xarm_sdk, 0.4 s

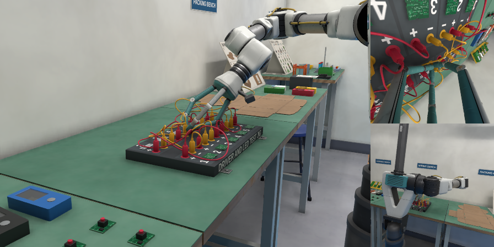R 511 94 848, 46 58 -67, 43 51 74, 1, tips 0 -1 197, 9 4 199, -9 4 199. Base. Camera 107 947 1102, 42 -87 -25, -90 -44 1
arm.set_servo_cartesian([511.5, 93.7, 847.9, 132.1, -0.8, 140.8])
arm.set_gripper_position(2)
arm.move_thumb(0.0, -0.9, 196.6)
arm.move_index(8.6, 3.7, 199.0)
arm.move_middle(-8.9, 3.8, 198.9)
base.move(0.0, 0.0, 0.0)

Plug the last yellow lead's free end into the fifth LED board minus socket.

arm.set_servo_cartesian([513.3, 95.3, 849.6, 134.9, -1.0, 140.7])
arm.set_gripper_position(101)
arm.move_thumb(0.0, -16.6, 199.7)
arm.move_index(14.8, 9.2, 199.7)
arm.move_middle(-15.1, 9.3, 199.6)
